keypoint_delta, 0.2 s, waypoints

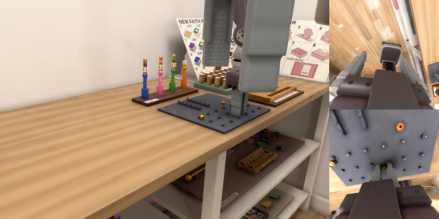R 231 291 833, 0 100 -1, 73 0 69, 19. L 66 49 273, 0 100 0, -15 0 99, 94. Base. Camera 303, 1 33 94, 100 -3 0

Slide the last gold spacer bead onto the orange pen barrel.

R499500500507500507494500494 L500500500500500500500500500 B500500500
